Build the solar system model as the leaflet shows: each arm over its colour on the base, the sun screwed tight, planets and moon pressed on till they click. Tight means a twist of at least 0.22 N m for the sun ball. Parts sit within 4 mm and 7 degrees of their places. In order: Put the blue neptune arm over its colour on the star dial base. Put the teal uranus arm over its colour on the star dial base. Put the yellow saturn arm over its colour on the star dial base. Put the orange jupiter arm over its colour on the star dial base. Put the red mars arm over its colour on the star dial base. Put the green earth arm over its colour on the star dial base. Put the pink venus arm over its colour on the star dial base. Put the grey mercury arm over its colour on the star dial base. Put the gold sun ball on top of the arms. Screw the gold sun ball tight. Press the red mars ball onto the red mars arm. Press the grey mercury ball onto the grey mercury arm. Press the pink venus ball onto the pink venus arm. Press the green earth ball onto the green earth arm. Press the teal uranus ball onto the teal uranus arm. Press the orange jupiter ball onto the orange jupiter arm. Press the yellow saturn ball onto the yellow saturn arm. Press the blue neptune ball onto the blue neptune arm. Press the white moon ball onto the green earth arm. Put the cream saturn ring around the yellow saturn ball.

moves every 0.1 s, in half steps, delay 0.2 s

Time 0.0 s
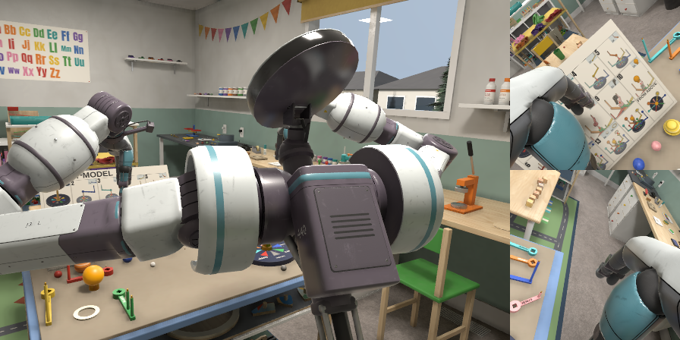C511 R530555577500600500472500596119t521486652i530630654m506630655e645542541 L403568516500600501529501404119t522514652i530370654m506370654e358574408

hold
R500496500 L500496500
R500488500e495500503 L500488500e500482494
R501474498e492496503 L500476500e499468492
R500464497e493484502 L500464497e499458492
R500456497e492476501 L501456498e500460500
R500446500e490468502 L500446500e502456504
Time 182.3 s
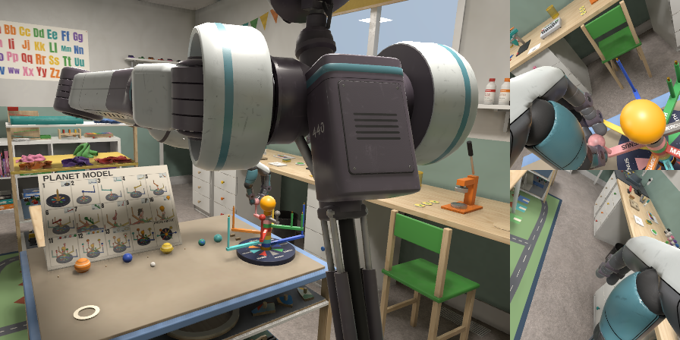C511 R569546644500600500471500596119t521486652i530630654m506630655e647517531 L503588560501600501425501434013t521460653i533428654m509426654e390503485

L500522500
L500516500e503498503
L500508500
L500502500
L500496500
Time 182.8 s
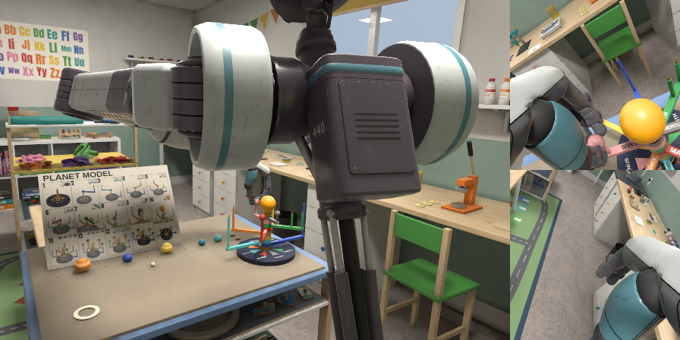C511 R569546644500600500471500596119t521486652i530630654m506630655e647517531 L504589560500600500425500434012t521461653i533429654m509427653e391502485

L500496500
hold
hold
hold
Lt502482495i499508498m500508497
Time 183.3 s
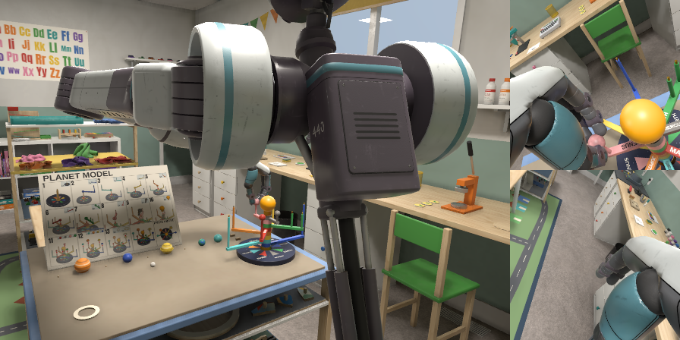C511 R569547644500600500471500596119t521486652i530630654m506630655e647517531 L503588560500600500425500434012t521460653i533429654m509426654e391502485

Lt501494498i500503499m500503499
Lt500501500i500499500m500499500
hold
Li499499500
Lt500501500i500499500m500499500
Lt500503500i500497500m500497500
L500500500t500507500i500491500m500492500
Lt500505500i500491500
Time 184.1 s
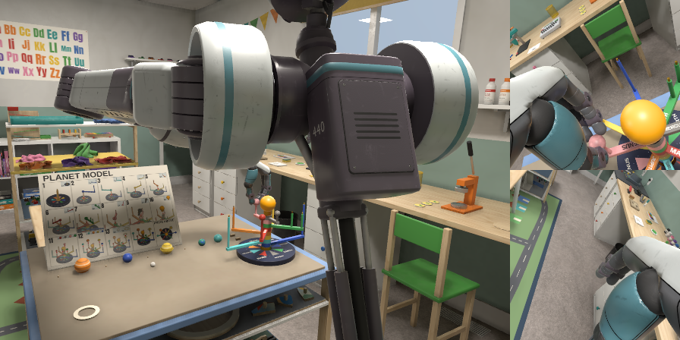C511 R569547644500600500471500596119t521486652i530630654m506630655e647517531 L503588560500600500425500434018t521463653i534426654m509424654e391501485

Lt500502500
hold
hold
L500498500
L500480500
L493460499500496500500t500502500i500498500m500498500
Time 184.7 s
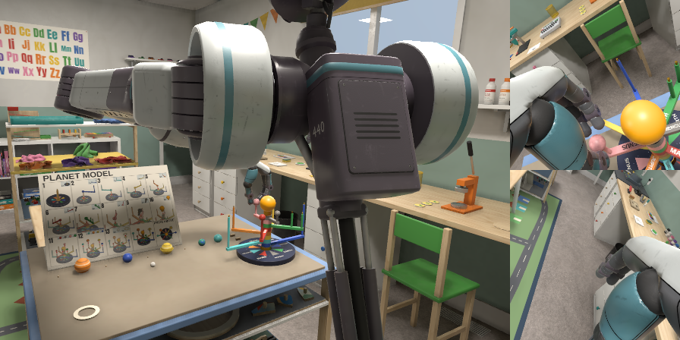C511 R569547644500600500471500596119t521486652i530630654m506630655e647517531 L504588560500600500425500434030t521467653i534417654m509417654e391501485

L463456497500482500500
L427470493500466500500e455482448
L400502491500454500500e447502433
L387532490500448500500e448526429
L383550492500446500500e452538430
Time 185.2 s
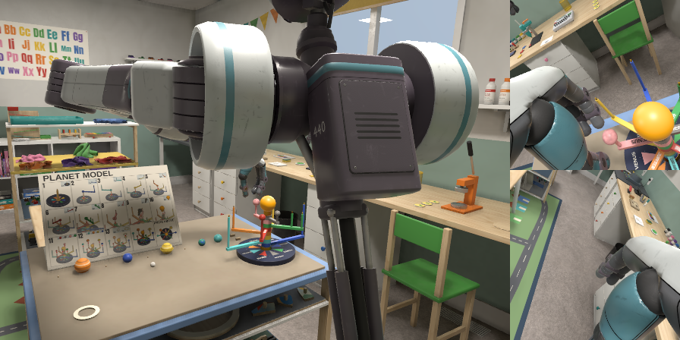C511 R570547644500600500471500596119t521486652i530630654m506630655e647517531 L494580560500600500437500422034t521469653i534415654m509415654e383498475

L387560490499446502500e458544435
L396570493500450503500e469548444
L410580494502456501500e478552455
L431596494502466501500e489558470
L451602495500478503500e499558486
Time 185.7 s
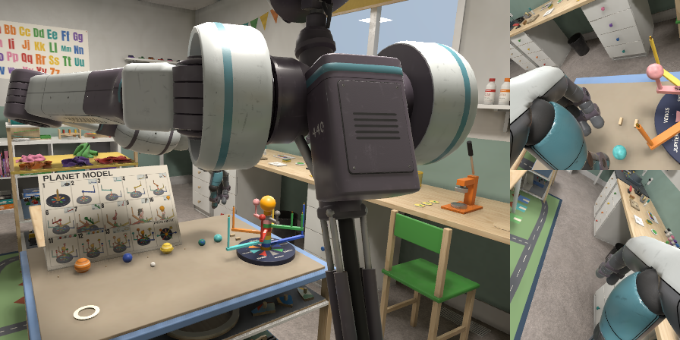C511 R569546645500600500471500596119t521486652i530630654m506630655e647517531 L465594557501600500479500402034t521469653i534415654m509415654e373509459

L474582499500488503500e505544497
L493560499e506532502
L500530500
hold
hold
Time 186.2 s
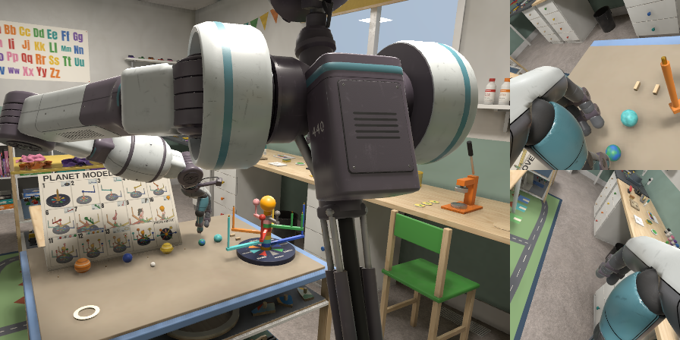C511 R569547645500600500471500596119t521486652i530630654m506630655e647517531 L456615556500600500493500400034t521469653i534415654m509415654e373520457

L500500500
L500504500
L502516501
L502530501
L502540501
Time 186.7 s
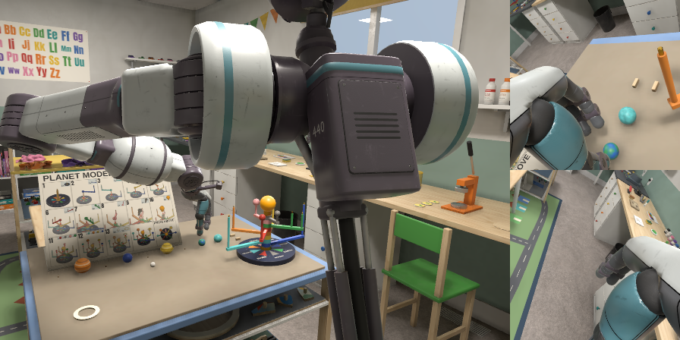C511 R569547644500600500471500596119t521486652i530630654m506630655e647517531 L456615556500600500493500400034t521469653i534415654m509415654e373520457

L499538502
L500534500e505516504
L500526500e505510504
Le503506503
L500504500
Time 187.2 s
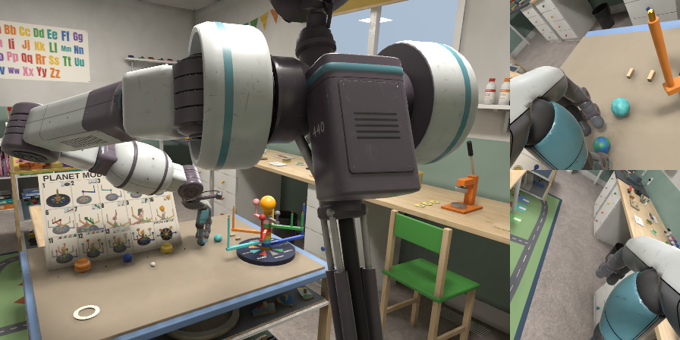C511 R569547644500600500471500596119t521486652i530630654m506630655e647517531 L456625556500600500493500400034t521469653i534415654m509415654e375525459

hold
Lt500496500i500502500m500503500
Lt500495500i500504500m500505500
Lt500495500
Lt500496500i500504500m500505500
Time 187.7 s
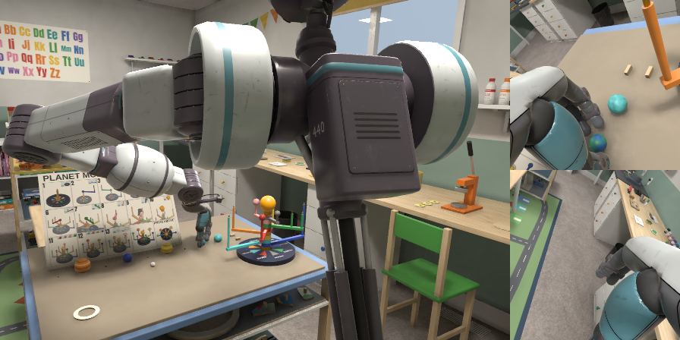C511 R569547644500600500471500596119t521486652i530630654m506630655e647517531 L456626556500600500493500400029t521467653i534417654m509417654e375526459

Lt500496500i500504500m500505500
Li500504500m500505500
Lt500501500i500504500m500505500
Li500504500m500505500
Li500504500m500505500
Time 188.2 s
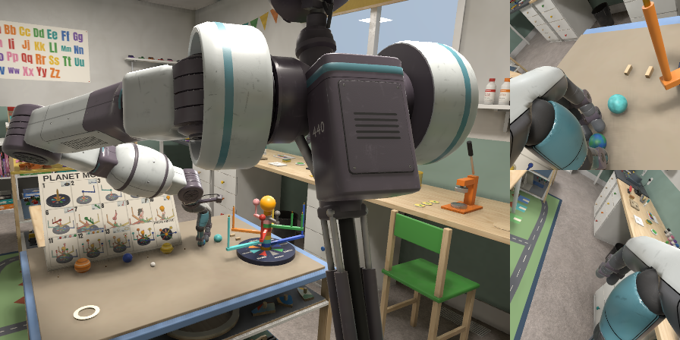C511 R569547644500600500471500596119t521486652i530630654m506630655e647517531 L456626556500600500493500400019t521462653i534422654m509424654e375526459

Li500504500m500499500
Li500504500m500498500
Li500505500
Lt500496499i500500499m500503499
L500500500t501495499i499500499
